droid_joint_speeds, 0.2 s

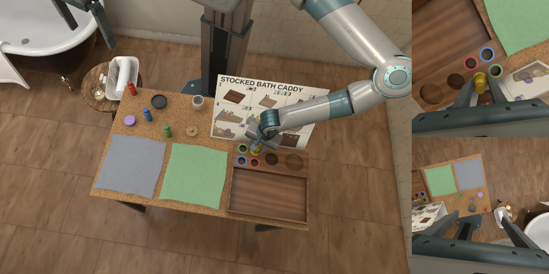R joints 110 38 -87 116 -69 96 -100, 500 -153 1301, 0 0 -100, 0 -100 0, 128. L joints 72 70 -116 119 60 -57 60, 397 413 860, 0 0 -100, 0 -100 0, 42. Torso joints 872. Base. Camera 824 390 1858, -34 -17 -92, -49 87 2

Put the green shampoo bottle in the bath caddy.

[0.00, 0.00, 0.00, 0.00, 0.00, 0.00, 0.00, 0.00, 0.15, 0.08, -0.02, 0.13, 0.08, -0.11, -0.02, 0.68, 0.000, 0.000, 0.000, 0.00]
